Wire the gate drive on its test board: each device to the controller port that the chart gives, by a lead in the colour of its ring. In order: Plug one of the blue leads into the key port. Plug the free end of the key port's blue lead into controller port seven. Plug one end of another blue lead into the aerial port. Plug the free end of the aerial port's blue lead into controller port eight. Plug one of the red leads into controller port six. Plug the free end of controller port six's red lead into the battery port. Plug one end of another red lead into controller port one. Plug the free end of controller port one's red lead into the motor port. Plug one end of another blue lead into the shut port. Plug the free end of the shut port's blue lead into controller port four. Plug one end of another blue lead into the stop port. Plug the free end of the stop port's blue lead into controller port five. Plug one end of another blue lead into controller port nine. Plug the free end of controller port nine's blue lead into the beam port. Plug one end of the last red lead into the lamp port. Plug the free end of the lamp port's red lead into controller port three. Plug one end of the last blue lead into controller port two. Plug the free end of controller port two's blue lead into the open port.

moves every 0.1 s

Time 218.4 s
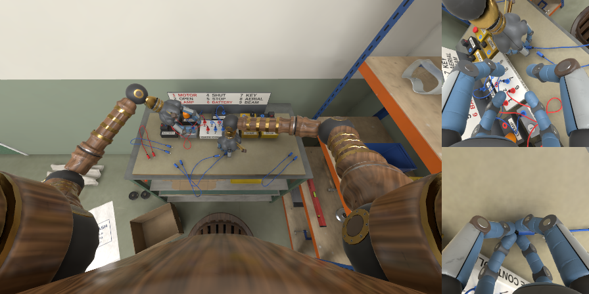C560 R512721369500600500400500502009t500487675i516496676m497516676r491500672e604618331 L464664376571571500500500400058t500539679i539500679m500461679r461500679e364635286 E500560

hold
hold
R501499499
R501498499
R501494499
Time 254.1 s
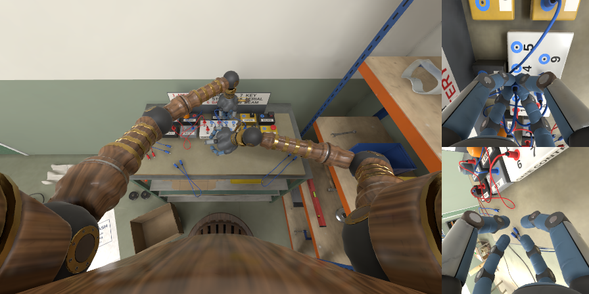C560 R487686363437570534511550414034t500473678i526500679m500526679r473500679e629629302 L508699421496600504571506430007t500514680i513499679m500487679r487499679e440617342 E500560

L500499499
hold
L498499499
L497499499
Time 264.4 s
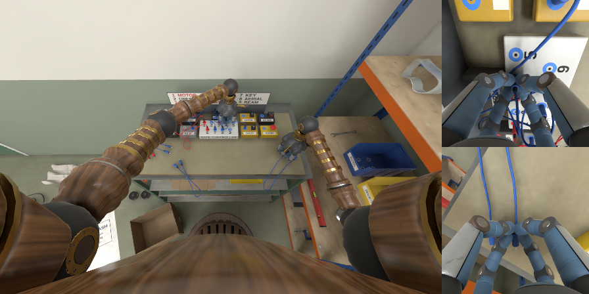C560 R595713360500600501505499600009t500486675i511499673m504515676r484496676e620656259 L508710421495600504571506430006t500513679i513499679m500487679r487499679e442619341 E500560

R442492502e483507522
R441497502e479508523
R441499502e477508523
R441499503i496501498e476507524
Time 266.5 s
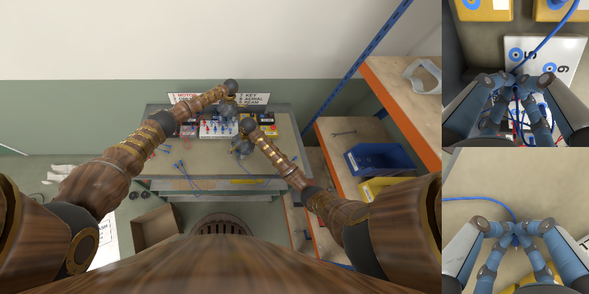C560 R531721364500600500505500600009t500487675i510499673m504515677r484496677e593664281 L508710421496600504571506430006t500513679i513499679m500487679r487499679e443619340 E500560

Rt500498500i502500500r499500500
Rt500497500i503500500m499502499r498500499
Rt500496501i504500501m499503500r496500500
Rt500494501i507500502m498507501r493501501
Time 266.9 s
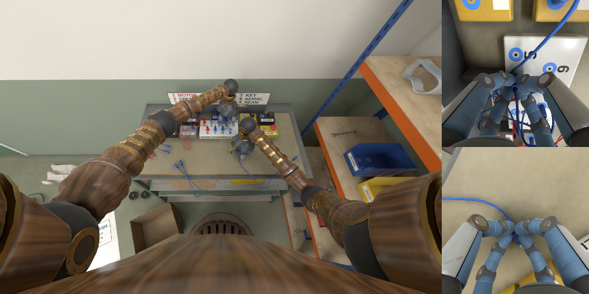C560 R531721364500600500505500600014t500484675i512499673m504517676r482496677e593664281 L508710421496600504571506430006t500513679i513499679m500487679r487499679e443619340 E500560

Rt500492503i510500504m498508502r493502502
Rt500493503i510501504m497507502r494503502
Rt500495502i508501503
Rt500496501i505500502
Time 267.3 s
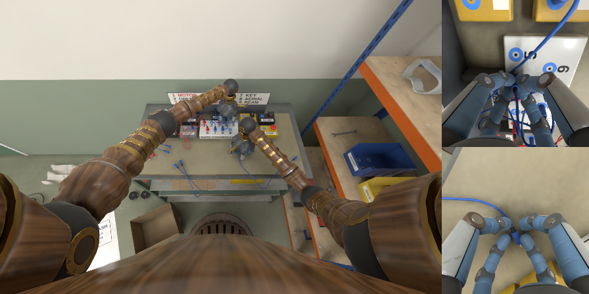C560 R531721364500600500505500600030t500476678i523500677m501525678r475499679e593664281 L508710421496600504571506430006t500513679i513499679m500487679r487499679e443619340 E500560

R500493499t500496501i503500501r498501500
R501484500i502500501m499501501r499501500
R508474506
R517468513t500501500
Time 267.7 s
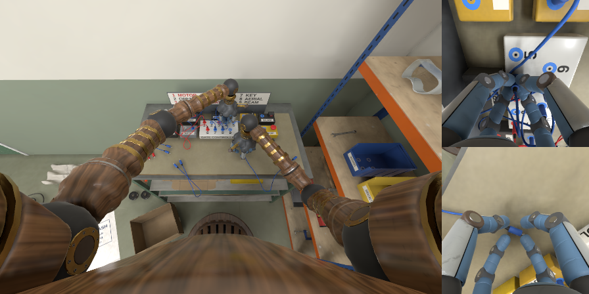C560 R532714366500600500505500600035t500472679i526500679m500527679r474500679e595662283 L509710421496600504571506430006t500513679i513499679m500487679r487499679e443619340 E500560

R526473523t500501500e517483523
R531482528e518482523
R526489522e513486517
R515493513e507491511
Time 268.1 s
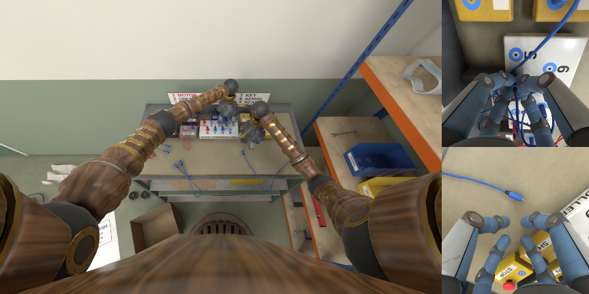C560 R544706376500600500505500600034t500473679i526500679m500527679r474500679e601656290 L508710420496600504571506430006t500513679i513499679m500487679r487499679e443619340 E500560

R506497505e503495507
hold
hold
R506490499 L499498499t500468476i455501462m500544462
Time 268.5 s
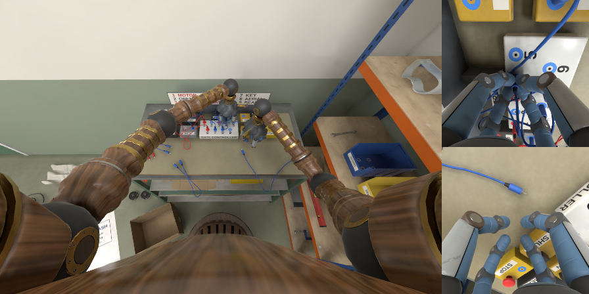C560 R546705378500600500505500600034t500473679i526500679m500527679r474500679e602655291 L508710421496600504571506430006t500513679i513499679m500487679r487499679e443619340 E500560

R515479499 L499499499t500480484i469501475m500530475r531501475
R529462500 L499499498t500505496i500501493m500500493r500501493
R539451500e526482508 Lt500522500i523501499m500477499r477500499
R534457501e529477511 Lt500526501i527500501m500472502r473500501
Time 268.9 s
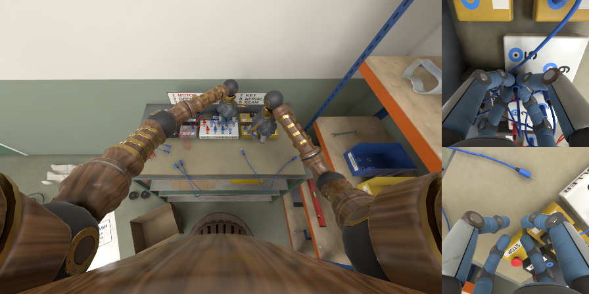C560 R558691378500600501505499600034t500473679i526500679m500527679r474500679e609651292 L508710421496600504571506430017t500520676i517500675m500483675r483500675e443620340 E500560

R522472500e525478511 L499495498t500522502i527500503m501473504r472500503
R509486499e515485508 L498494498t500508501i512500502m500489502r480500502
L498489499i503500501r487500501
L499476498t500498500i499500501m500502500
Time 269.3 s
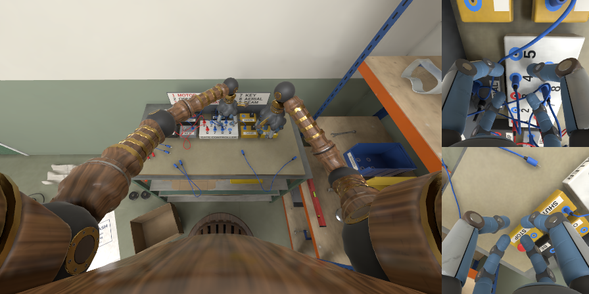C560 R563683379500600500505500600034t500473679i526500679m500527679r474500679e616646294 L508707421496600505571506430061t500540679i540500679m500460679r454500678e441619341 E500560

L500462497r498500501
L501453496i499500500r503500501e493484509
R500499498 L501452496r508500500e494482510
L501463497r509500500e499485508
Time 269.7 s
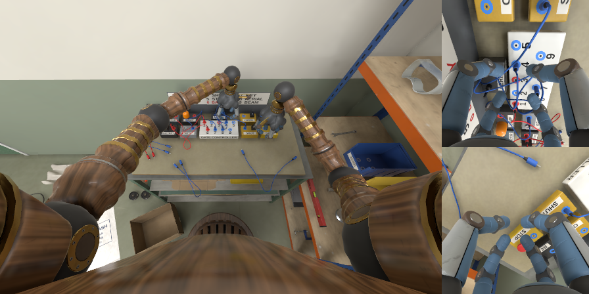C560 R563683378500600500505500600034t500473679i526500679m500527679r474500679e616646294 L509689420496600505571507430058t500539679i539500679m500461679r454500679e436614344 E500560

L499477498
L499489499
hold
hold
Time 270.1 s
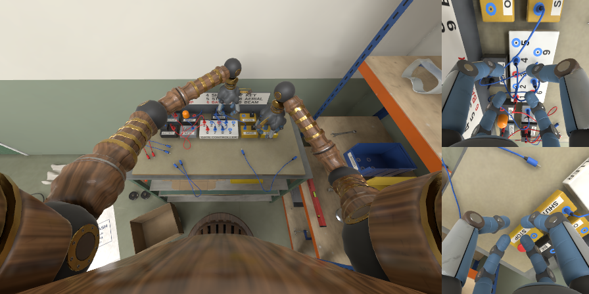C560 R563683379500600500505500600034t500473679i526500679m500527679r474500679e616646294 L509683420496600505571506430058t500539679i539500679m500461679r461500679e436612345 E500560

hold
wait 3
L498500498
hold
hold
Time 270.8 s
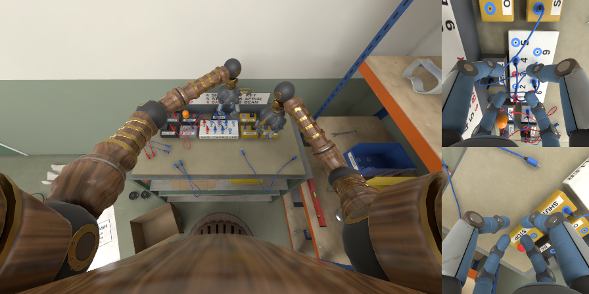C560 R563683378500600500505500600034t500473679i526500679m500527679r474500679e616646294 L509683420496600504571506430058t500539679i539500679m500461679r461500679e435612344 E500560

hold
B500500496
B500500485
B500500469
B500499454
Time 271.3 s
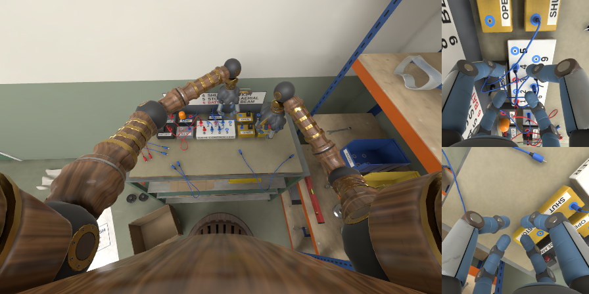C560 R564683378500600500505500600034t500473679i526500679m500527679r474500679e617646294 L509683420496600504571506430058t500539679i539500679m500461679r461500679e436612344 E500560

B500499442
B499499435
B499499431
B500499433
